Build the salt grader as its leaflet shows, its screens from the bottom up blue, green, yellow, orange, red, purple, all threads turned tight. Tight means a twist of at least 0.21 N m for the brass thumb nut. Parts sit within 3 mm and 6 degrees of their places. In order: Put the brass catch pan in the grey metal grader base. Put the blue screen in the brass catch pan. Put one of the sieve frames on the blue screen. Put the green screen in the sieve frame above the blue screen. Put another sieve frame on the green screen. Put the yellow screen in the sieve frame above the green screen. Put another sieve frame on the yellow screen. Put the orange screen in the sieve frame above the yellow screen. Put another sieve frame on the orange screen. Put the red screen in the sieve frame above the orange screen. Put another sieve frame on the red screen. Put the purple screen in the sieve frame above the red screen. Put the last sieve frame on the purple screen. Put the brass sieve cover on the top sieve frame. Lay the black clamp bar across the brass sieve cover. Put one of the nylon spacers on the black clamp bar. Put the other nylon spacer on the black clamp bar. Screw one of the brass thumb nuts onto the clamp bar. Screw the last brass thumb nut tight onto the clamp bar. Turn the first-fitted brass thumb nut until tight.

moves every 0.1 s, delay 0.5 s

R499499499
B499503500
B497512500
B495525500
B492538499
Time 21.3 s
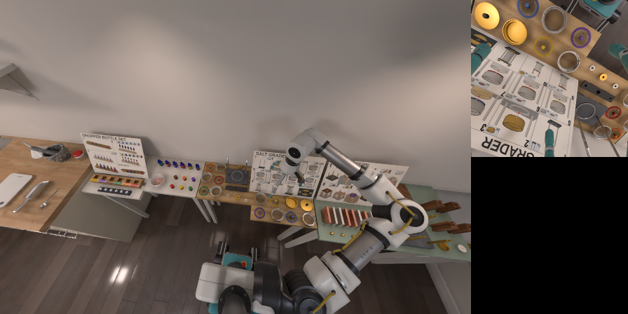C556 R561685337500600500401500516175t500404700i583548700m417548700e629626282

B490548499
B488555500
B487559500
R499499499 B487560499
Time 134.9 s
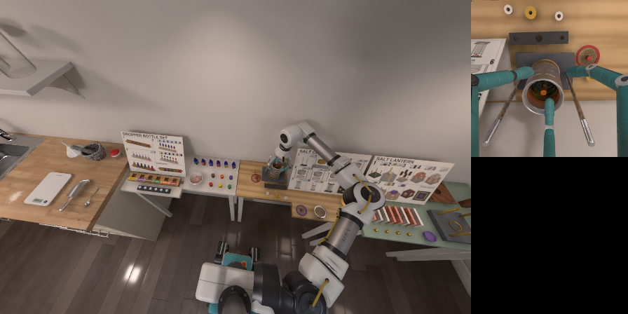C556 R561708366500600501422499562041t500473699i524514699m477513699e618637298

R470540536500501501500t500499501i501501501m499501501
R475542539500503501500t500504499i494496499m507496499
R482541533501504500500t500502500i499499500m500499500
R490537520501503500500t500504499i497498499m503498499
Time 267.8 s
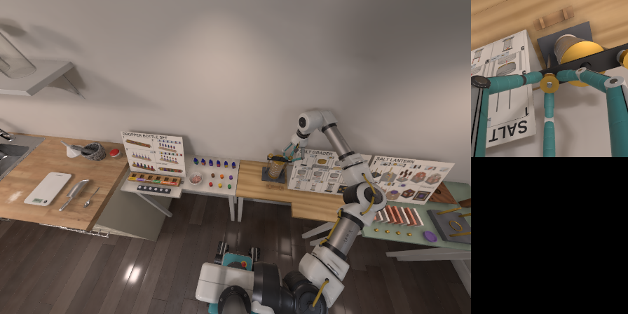C556 R584693380500600500449500586026t500481699i517510699m483509700e617637299

R498498499500452499500t500498501
R498499499500436500500m500501500
R499499499500430500500i501500500
R499499499500429500500
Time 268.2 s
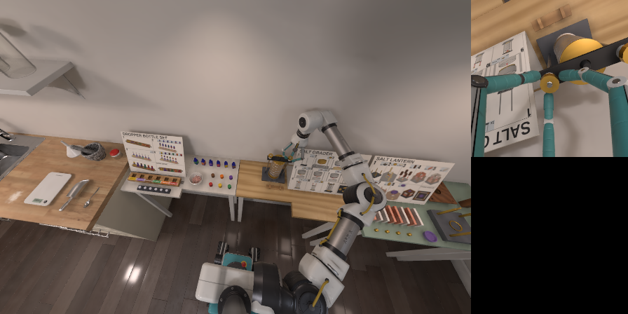C556 R584693381500600500449500586032t500478699i519511699m480510700e617637299

R499498499500429500500
R498499499500429499500
R498499499500429499500
R498499499500429500500
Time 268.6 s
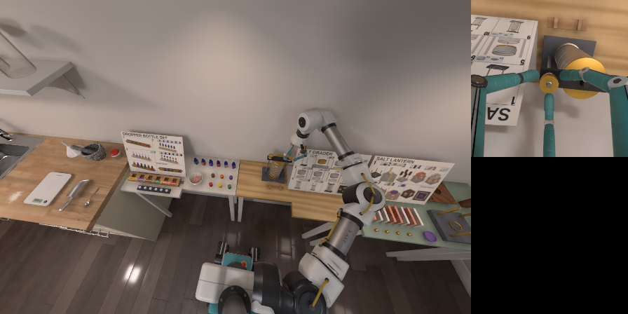C556 R584693381500600500402500522034t500476700i520512699m479512700e617637299

R499498499500429500500e501499498
R499498499500429500500
R499498498501429500500
R498499498500429500500
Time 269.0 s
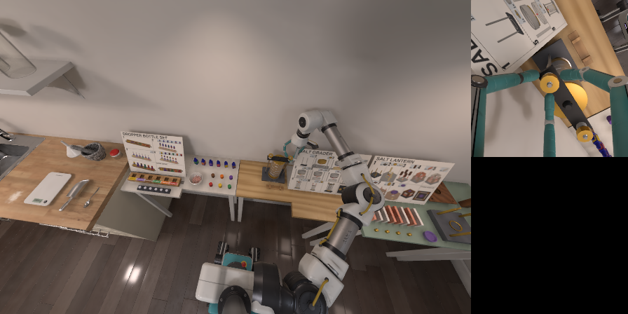C556 R584693381500600500422500437035t500476700i520512699m479512700e617638300

R499499499500429500500
R499499499500429499500
R498499499500429500500
R498499499500429500500
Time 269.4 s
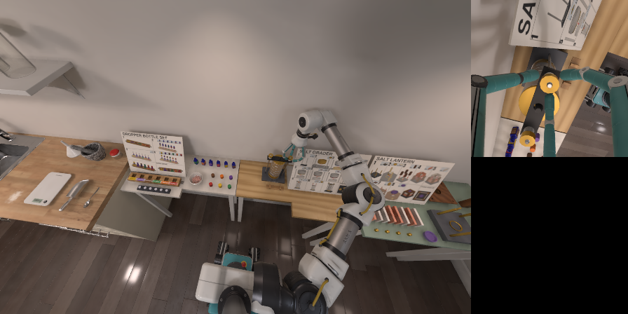C556 R584692381500600500490500401035t500476700i520512699m479512700e617638299

R499498499500429500500
R499498499501429500500
R499498499500429500500
R499499499500429500500
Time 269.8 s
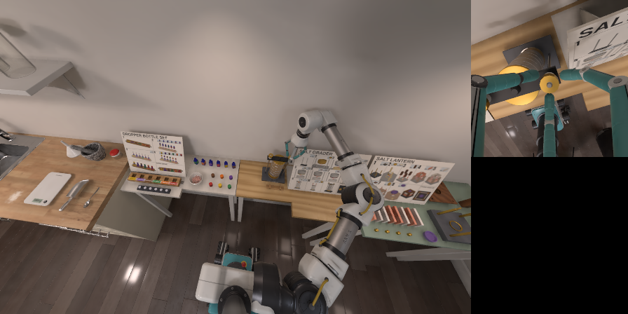C556 R584693380500600500579500439035t500476700i520512699m479512700e617639300

R498499499500429500500
R498499499500429500500e501499498
R499498498500429499500t500503500i498499501m503498500
R499498499500429499500t500506500i496498501m505497500
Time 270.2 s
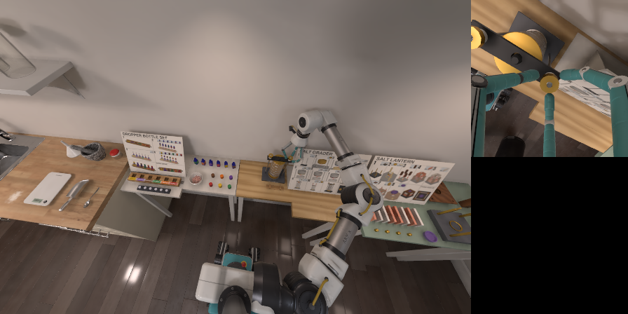C556 R584692381500600500597500524035t500476700i520512699m479512700e617640300

R498499499500434500500t500506500i496497500m505497500
R498499499500454500500t500501500i499499500m501499500
R499499499t500507498i491495497m509495497
Rt500515495i482490493m519490493
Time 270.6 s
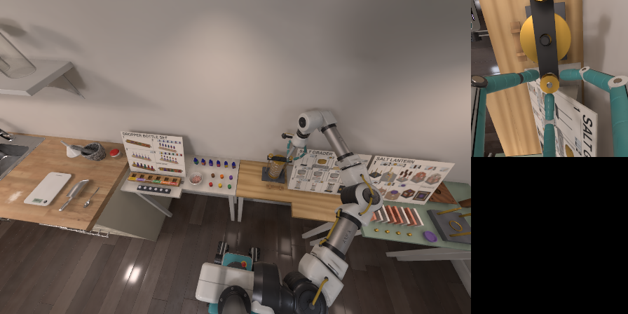C556 R584693381500600500552500586033t500477700i520512699m480511700e617640300

Rt500515495i482489493m519490493
R498498499500500500500m518491493
R498498499500504500500
R498498499500523500500t500514495i482490493m518491493
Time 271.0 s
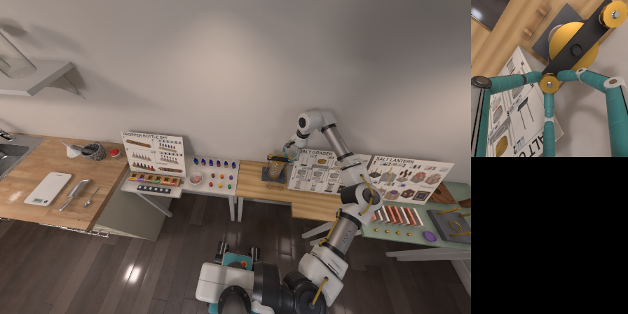C556 R584693381500600500492500600024t500482700i516509699m484508700e617640300

R498498500500544500500t500515495i481489493m519491493
R498498500500558500500
R498498500500563500500t500513495i481493493m517489493
R498498499501565500500t500516495i478493492m519486492
R499498499501565500500t500518494i476492491m521485490
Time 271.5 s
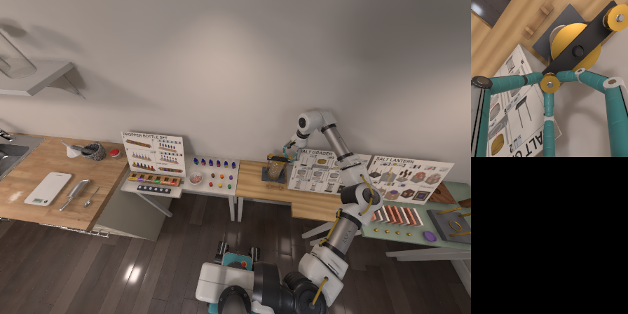C556 R584693380500600500501500600021t500483699i516508699m486508699e617640300

R499498499500565500500t500520493i473490489m524483488
R499498499500565500500t500516494i477492491m520486490
R499498499500565500500t500514495i479494492m517487492e500497499
R499498499501565500500t500513496i481495493m516487493
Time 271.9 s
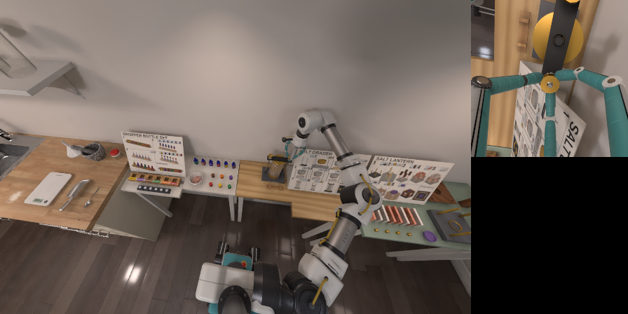C556 R584693381500600500562500579021t500483699i516506699m486509699e617640300

R499498499500565500500
R499498498500565500500
R499498498500564500500
R499498498500564500500
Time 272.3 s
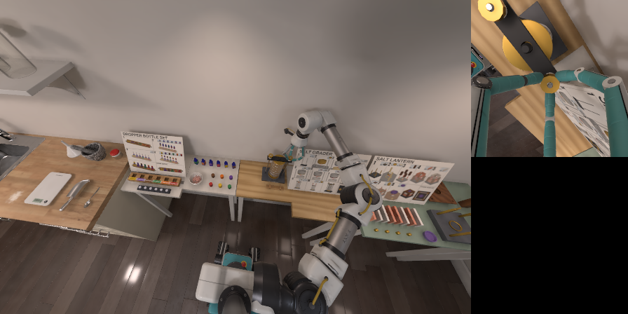C556 R584693381500600500600500508021t500484698i515507699m486509699e617640300

R499498498500565500500
R499498498500565500500t500515495i478494492m519486492
R499498498500565500500t500517494i475493491m522484490
R498498498500564500500t500519493i473491489m524483488
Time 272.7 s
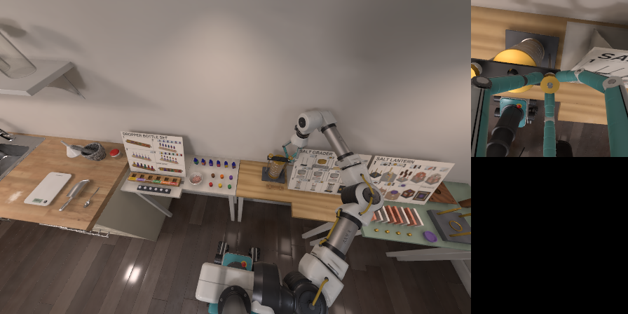C556 R584693380500600500574500432021t500483699i515507699m485509699e617639299

R498498498500560500500
R498498498500555500500e500497499
R498498498500548500500i473492490m524482489
R498498498500542500500
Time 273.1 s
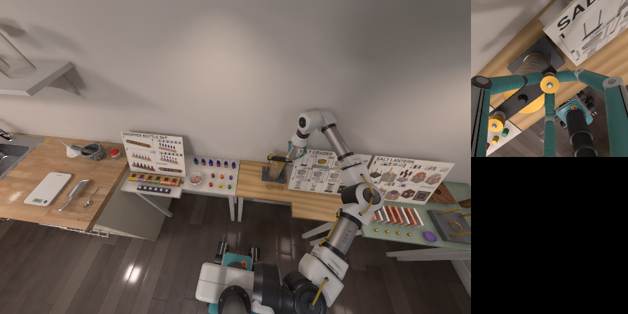C556 R584693380500600500501500400021t500483699i515507699m485509699e617639299

R498498498500537500500
R498498499500534500500
R498498499500533500500i472493490
R498498499500532500500
